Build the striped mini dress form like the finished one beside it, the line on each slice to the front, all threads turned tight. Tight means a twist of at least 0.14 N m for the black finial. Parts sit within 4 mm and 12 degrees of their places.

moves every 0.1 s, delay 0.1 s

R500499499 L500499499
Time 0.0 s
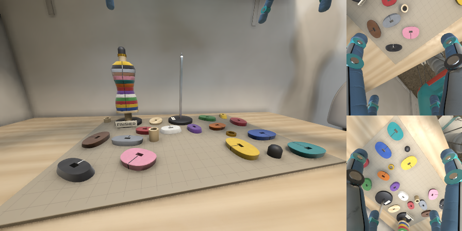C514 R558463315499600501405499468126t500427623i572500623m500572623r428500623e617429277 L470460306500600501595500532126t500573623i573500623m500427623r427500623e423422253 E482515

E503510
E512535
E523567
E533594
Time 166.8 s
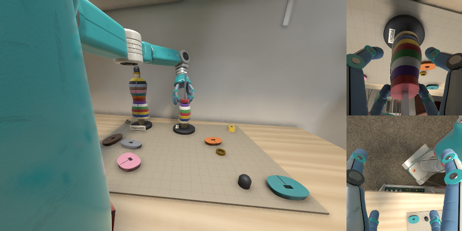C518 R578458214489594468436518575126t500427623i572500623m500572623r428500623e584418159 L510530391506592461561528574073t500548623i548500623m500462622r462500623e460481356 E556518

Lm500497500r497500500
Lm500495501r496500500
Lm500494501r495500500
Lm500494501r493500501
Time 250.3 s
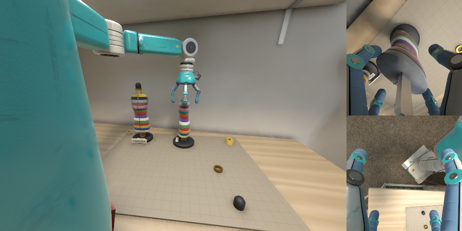C518 R578458214489594468436518575126t500427623i572500623m500572623r428500623e588422160 L511529385498600501600502493097t500556623i551500624m500445623r449500624e445474356 E556518

Li504500499r496500499
Li505500499r495500499
Li505500499r495500499
hold
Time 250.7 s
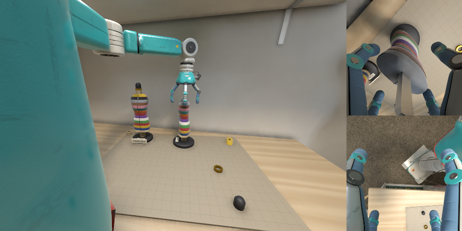C518 R578458214489594468436518575126t500427623i572500623m500572623r428500623e588422160 L511529385498600501600502493101t500558623i555500624m500443623r445500624e445474356 E556518

L500490499
L500476499
L499462500
L499452500
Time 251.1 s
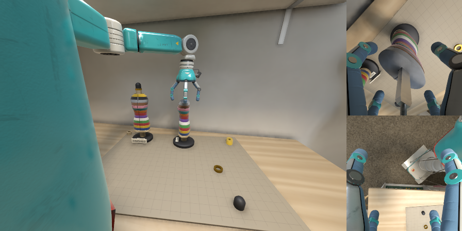C518 R578458214489594468436518575126t500427623i572500623m500572623r428500623e588422160 L511524385498600501600502493101t500558623i557500623m500443623r443500623e445472356 E556518

L496453498501503499500
L490463494502509498500
L479478488502519495500
L469492481503529492500
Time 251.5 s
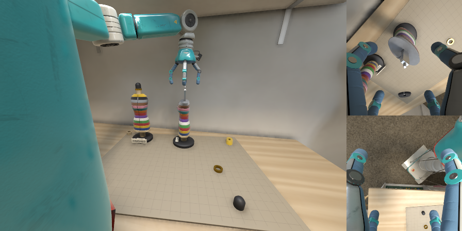C518 R578458214489594468436518575126t500427623i572500623m500572623r428500623e588422160 L509506384500600502599500487101t500558623i558500623m500443623r442500623e443466355 E556518

L461505475503535492500
L459516471502537493500
L460524469500537494500
L461529469499536495500
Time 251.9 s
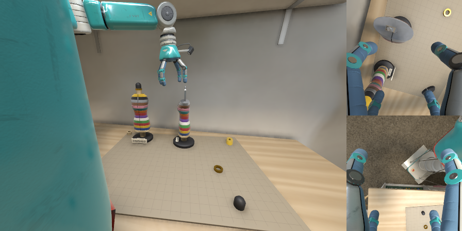C518 R578458214489594468436518575126t500427623i572500623m500572623r428500623e588422160 L494507374513599504580492441101t500558623i558500623m500443623r442500623e420460347 E556518

L462532470499533496500
L463533470499529497500e476483474
L465533470498524497500
L466534470498520496500
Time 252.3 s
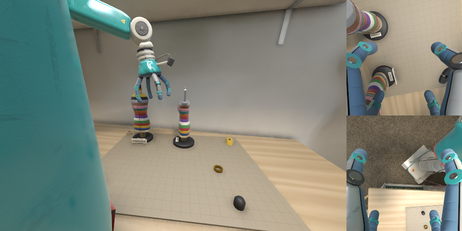C518 R578458214489594468436518575126t500427623i572500623m500572623r428500623e588422160 L478522360518598495541488410101t500558623i558500623m500443623r442500623e405450333 E556518

L466535470498516497500
L467535469498512497500
L468535469498509497500
L468535470498508497500
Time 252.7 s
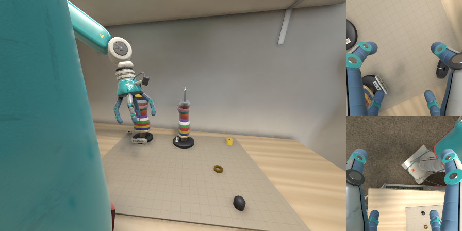C518 R578458214489594468436518575126t500427623i572500623m500572623r428500623e588422160 L463538346520597487517483403101t500558623i558500623m500443623r442500623e400445325 E556518

L468536470497506497500
L469536469497504498500
L470535470498503498500
L472533472498502498500
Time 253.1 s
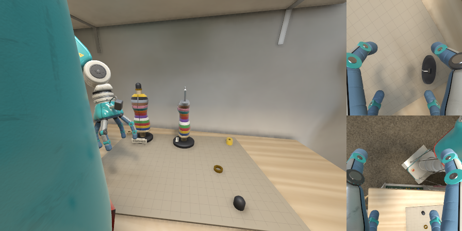C518 R578458214489594468436518575126t500427623i572500623m500572623r428500623e588422160 L450554332523595481507479402101t500558623i558500623m500443623r442500623e399444324 E556518

L476528476498501498500
L482521482
L488512489499500499500
L495504495
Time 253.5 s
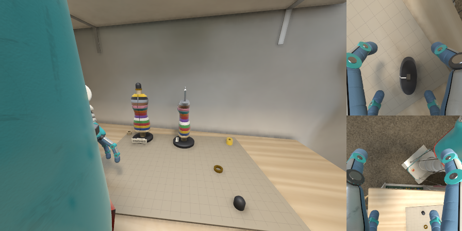C518 R578458214489594468436518575126t500427623i572500623m500572623r428500623e588422160 L439567322526594478504476403101t500558623i558500623m500443623r442500623e401449329 E556518

L499500499
hold
hold
hold
L500499500
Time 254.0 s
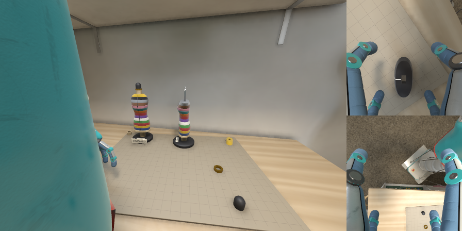C518 R578458214489594468436518575126t500427623i572500623m500572623r428500623e588422160 L438569320526594477504476403101t500558623i558500623m500443623r442500623e400450329 E556518

L501500500
hold
hold
hold
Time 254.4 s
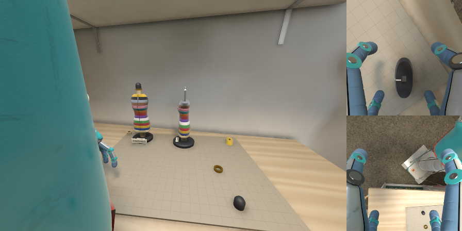C518 R578458214489594468436518575126t500427623i572500623m500572623r428500623e588422160 L438569320526594477504476403101t500558623i558500623m500443623r442500623e401450330 E556518

L499510500500501500500t500494500i496500500m500505500r503500500
L500521500t500486500i489500500m500513500r511500500
L500524500i489500500r511500500
L500519500i490500500m500505500r510500500
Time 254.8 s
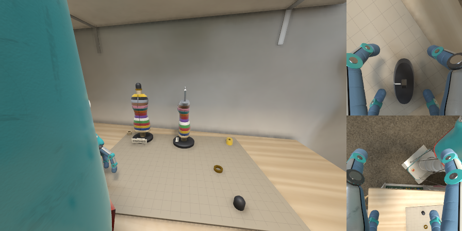C518 R578458214489594468436518575126t500427623i572500623m500572623r428500623e588422160 L439575320526594477503475403085t500548623i551500623m500450623r448500623e403454334 E556518

L499510499i495500500m500504500r505500500
Lt500508500m500504500
Lt500503500i492500499m500511499r509500499
Lt500493499i485500498m500515498r515500498
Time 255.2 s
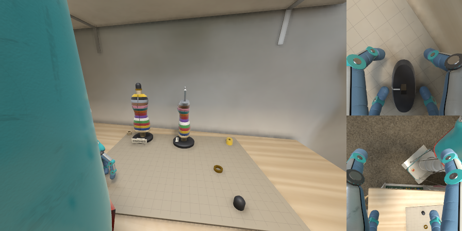C518 R578458214489594468436518575126t500427623i572500623m500572623r428500623e588422160 L438579320526594477503476403078t500548623i545500623m500456623r455500623e404459338 E556518

Lt500488499i481500497m500519497r519500497
Lt500482497i477500494m500523494r523500494
Lt500484497i479500493m500523493r522500493
Li486500495m500523492
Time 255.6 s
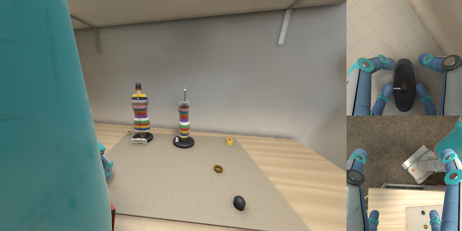C518 R578458214489594468436518575126t500427623i572500623m500572623r428500623e588422160 L438579320526594477503475403052t500533621i522500619m500468622r466500622e404460338 E556518

Lt500496499i494500498
Lt500506503i517500507m500500501r503500501
L500497500t500506503m500500501
L500488500r504500501
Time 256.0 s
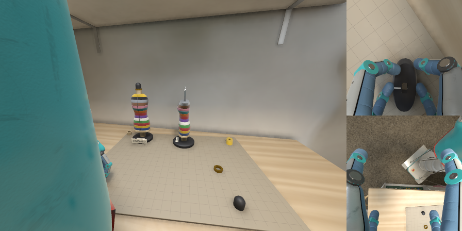C518 R578458214489594468436518575126t500427623i572500623m500572623r428500623e588422160 L438579320526594477503475403048t500529622i521500620m500468623r466500623e404460337 E556518

L502478502500499500500t500501501
L510473508500494500500m500503500r505500500
L521472515500488500500
L530470523500482500500r505500499
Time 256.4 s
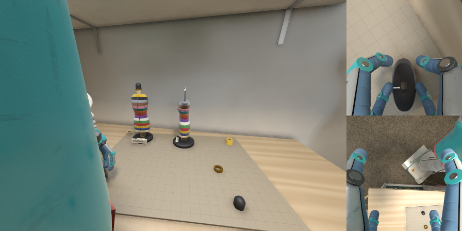C518 R578458214489594468436518575126t500427623i572500623m500572623r428500623e588422161 L442570323527594479509476403052t500532623i531500623m500466624r467500624e402453333 E556518

L536468528500478500500m500505499e496487488
L539467530500477500500
L538467531500476500500m500506499
L538466531500474500500r505500498
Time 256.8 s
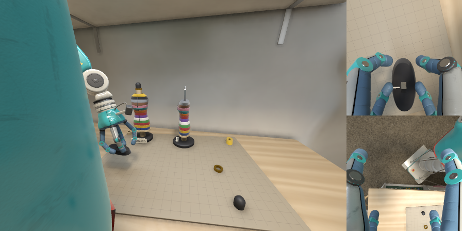C518 R578458214489594468436518575126t500427623i572500623m500572623r428500623e588422160 L458556336532594489540476411052t500531623i531500623m500466624r468500624e401447328 E556518

L538466531500471500500m500506498
L538466529500469500500m500507498
L537465528500466500500
L536464527500463500500m500507498
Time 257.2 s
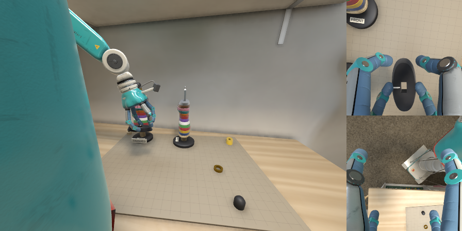C518 R578458214489594468436518575126t500427623i572500623m500572623r428500623e588422160 L474541350533594504574477437051t500531623i531500623m500467624r467500623e403445328 E556518

L536464525500462500500
L536464525500461500500m500507498r506500498
L536464524500460500500m500507498
L535464524500461500500m500508498
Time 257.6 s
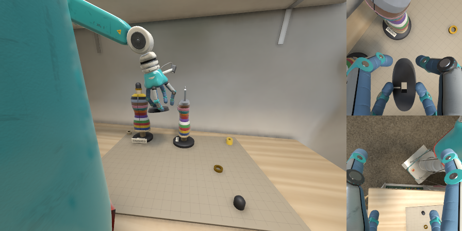C518 R578458214489594468436518575126t500427623i572500623m500572623r428500623e588422160 L490525362526594522596477488051t500531623i531500623m500467623r467500623e407451336 E556518

L534464523500462500500r507500498e541529532
L532466521500463500500e547523528
L529468518501466501500e549516522
L522475514501473501500r508500498
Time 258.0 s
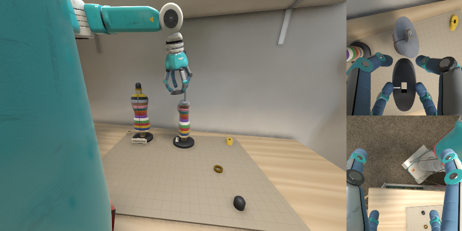C518 R578458214489594468436518575126t500427623i572500623m500572623r428500623e588422160 L505510372511594532588476542051t500531623i531500623m500467623r467500623e424463349 E556518

L515482509501481500500m500509498
L507491504500490500500
Lr509500499
hold
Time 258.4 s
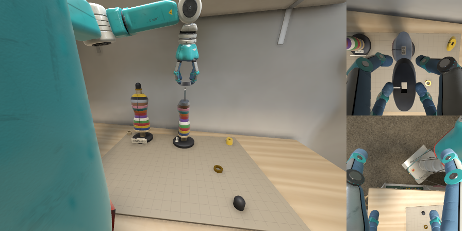C518 R578458214489594468436518575126t500427623i572500623m500572623r428500623e588422160 L510504375502594534575476562050t500531623i531500623m500468623r467500623e438466354 E556518

L499499499
Lr509500498
Lm500510498
L499498507m500510497r510500497
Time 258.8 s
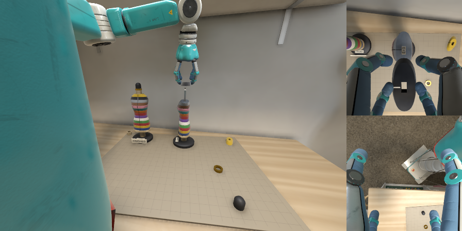C518 R578458214489594468436518575126t500427623i572500623m500572623r428500623e588422160 L510504375502594534575476561051t500531623i531500623m500467623r467500624e438466354 E556518

L500497520
L501498528501501500500
L502499528m500511497
L501500522
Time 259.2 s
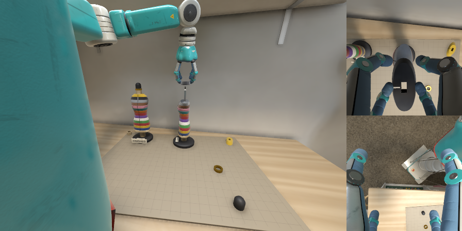C518 R578458214489594468436518575126t500427623i572500623m500572623r428500623e588422160 L511504384502594534576476561051t500531623i531500623m500467623r468500623e439467354 E556518

L501500514r510500497
L500504507m500512497
L499509502
L499512500
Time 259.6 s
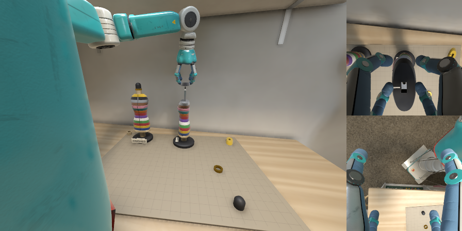C518 R578458214489594468436518575126t500427623i572500623m500572623r428500623e588422160 L511506390502594535576476561051t500531623i531500623m500467623r468500623e441468355 E556518

L499511499r511500497
L499508499m500513496
L499503499500500499500
Lr511500496
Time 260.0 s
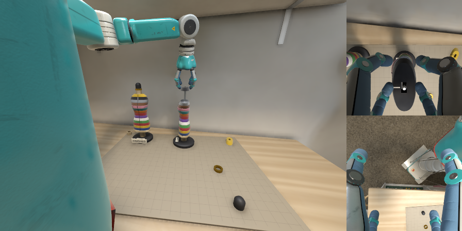C518 R578458214489594468436518575126t500427623i572500623m500572623r428500623e588422160 L511511390503594535576476560051t500531623i531500623m500467623r468500623e440470355 E556518

hold
Lm500513496r512500496
hold
Lm500514496
hold
Lr513500497
hold
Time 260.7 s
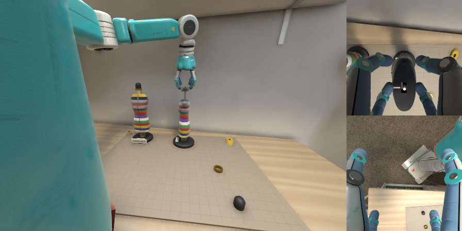C518 R578458214489594468436518575126t500427623i572500623m500572623r428500623e588422160 L511511390503594535576475560050t500531623i531500623m500468623r467500623e440470355 E556518

hold
L499511499r514500496
L499524499m500515496
L499527500
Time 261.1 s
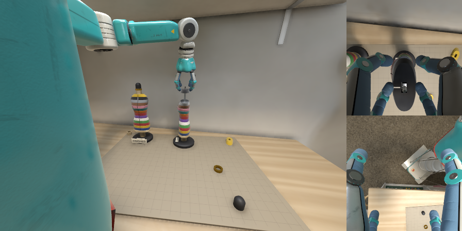C518 R578458214489594468436518575126t500427623i572500623m500572623r428500623e588422160 L511514390503594535576475560050t500531623i531500623m500468623r467500623e439470355 E556518

L499521500m500515495
L499511499r515500496
hold
hold
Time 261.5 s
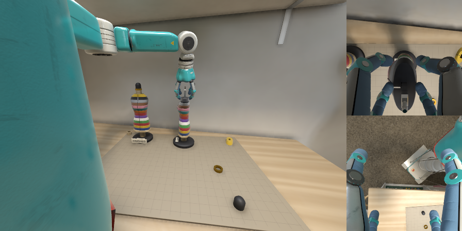C518 R578458214489594468436518575126t500427623i572500623m500572623r428500623e588422160 L511522390503594535576475560050t500531623i531500623m500468623r467500623e439474355 E556518

Lm500515495
Lt500504500i504500500m500511496r511500496
Lt500513500i513500500m500501498r502500498
Lm500499498r499500498
Lm500497499r497500499
